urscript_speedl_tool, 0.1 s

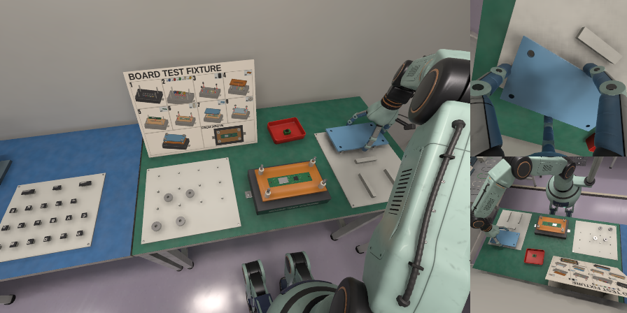R 505 603 512, 0 100 -1, -98 -1 -17, 124, tips 0 -71 146, 60 34 149, -61 34 148. Base. Head -10 56. Camera 643, 0 83 56, 100 0 0

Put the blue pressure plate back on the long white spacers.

speedl(in_tool([0.001, -0.003, -0.033, 0.00, 0.00, 0.00]), a=5)
rq_move(60)
set_thumb([0.000, 0.000, 0.000])
set_index([0.000, 0.000, 0.000])
set_middle([0.000, 0.000, 0.000])
set_base([0.000, 0.000, 0.00])
set_head([0.00, 0.00])
